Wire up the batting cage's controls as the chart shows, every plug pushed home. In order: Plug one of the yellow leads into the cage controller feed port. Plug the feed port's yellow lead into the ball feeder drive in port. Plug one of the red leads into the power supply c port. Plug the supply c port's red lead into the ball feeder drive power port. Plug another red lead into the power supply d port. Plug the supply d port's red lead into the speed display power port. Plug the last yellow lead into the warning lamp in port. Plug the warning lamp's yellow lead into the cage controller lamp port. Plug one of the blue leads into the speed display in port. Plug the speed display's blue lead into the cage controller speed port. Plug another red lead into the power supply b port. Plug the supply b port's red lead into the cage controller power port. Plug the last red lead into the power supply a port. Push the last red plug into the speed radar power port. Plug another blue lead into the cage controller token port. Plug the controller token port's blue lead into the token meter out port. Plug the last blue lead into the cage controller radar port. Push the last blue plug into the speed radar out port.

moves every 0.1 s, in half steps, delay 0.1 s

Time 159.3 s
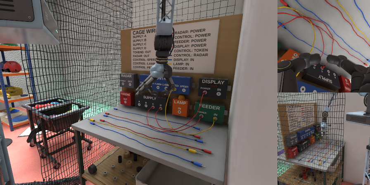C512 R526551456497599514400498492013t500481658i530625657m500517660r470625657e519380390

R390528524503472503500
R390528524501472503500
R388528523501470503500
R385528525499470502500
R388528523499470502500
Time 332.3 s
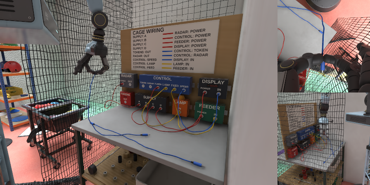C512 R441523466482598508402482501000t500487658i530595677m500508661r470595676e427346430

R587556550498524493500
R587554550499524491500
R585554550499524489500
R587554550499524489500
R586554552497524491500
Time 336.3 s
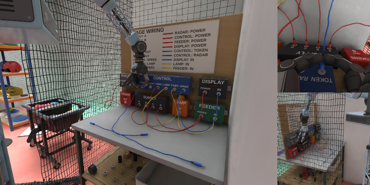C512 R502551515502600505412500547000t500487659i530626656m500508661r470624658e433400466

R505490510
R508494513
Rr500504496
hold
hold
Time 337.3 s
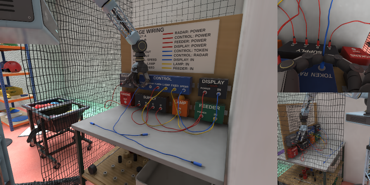C512 R503550517502600505412500547000t500486659i530626656m500508661r470627655e433400467

R510498516
R510498516
R510496516
hold
R506496508t500505497
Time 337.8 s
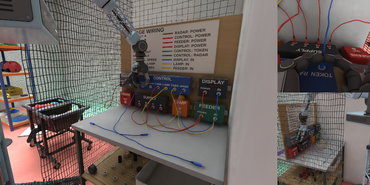C512 R504550518502600505412500547000t500486659i530626656m500508661r470627655e433402467

R501498503
R500498500
hold
hold
R501498498t500502499i500499501m500502499r500499501
R497498495t500498499m500507499
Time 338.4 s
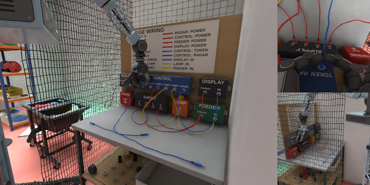C512 R503550518502600505412500547000t500486659i530626656m500508661r470627655e433400467

R492494485t500494498m500511498r500499501
R484488476t500493498m500509499
R479478468t500496500m500504500
R475470461m500500501
R470460449501500503500t500500501
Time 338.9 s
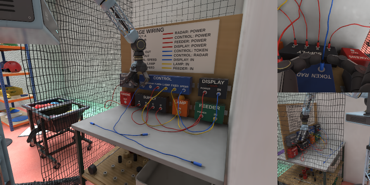C512 R501547514503600506412500547014t500481657i530625657m500518659r470625657e431396465

R469456438505502506500
R474468423510506509500m500499500
R484490411513508512500
R500518408513508512500e572462466
R512538409513510512500e574492479
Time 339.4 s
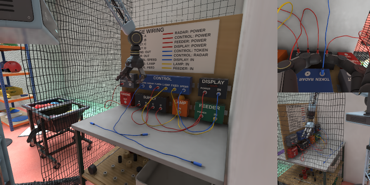C512 R494540497498599512414492550013t500481658i530625657m500517660r470625657e436377456

R516552409512512510500e586508481
R519554407510514507500e598510474
R519554405509516505500e593516477
R519554405508518502500e578526485
R518556409504522501500e558536497
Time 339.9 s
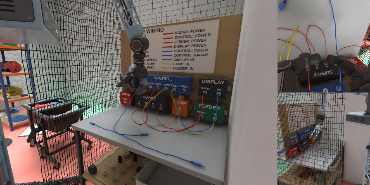C512 R498552473493597522421481558013t500481658i530625657m500517660r470625657e458378450

R518554409501524498500e537544508
R519554407497524495500e524550516
R519552407494526494500e514556521
R520552410490528493500e507560525
R517554413487530494500e502564528
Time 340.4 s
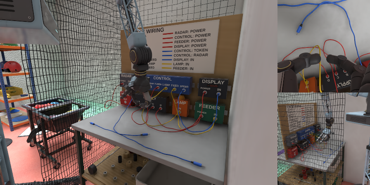C512 R504567447501598522436483575013t500481658i530625657m500517660r470625657e468393453

R515560427487528494500
R509568444489526494500
R506566468491516495500
R502554488
R500532500
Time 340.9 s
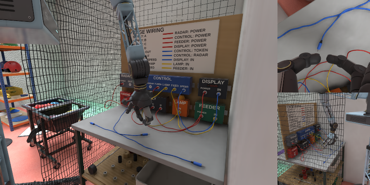C512 R507582432508599513452493587013t500481658i530625657m500517660r470625657e469407458

hold
hold
hold
hold
hold
R495520496500504500500t500498500m500502500
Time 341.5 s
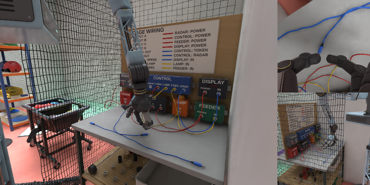C512 R507586432509599512452494587013t500481658i530625657m500517660r470625657e469412460

R488540492502506501500
R486550491m500502500
R491544495501504498500
R495538496e488546513
R498532499e491538510
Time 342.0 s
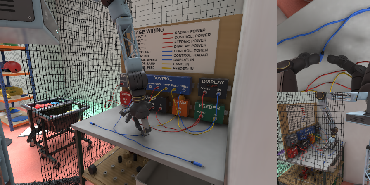C512 R505594431509599512455493589016t500479658i530625657m500519660r470625657e468421462

R500520500e496522505
Re499506502
hold
hold
Rt500502502m500496500
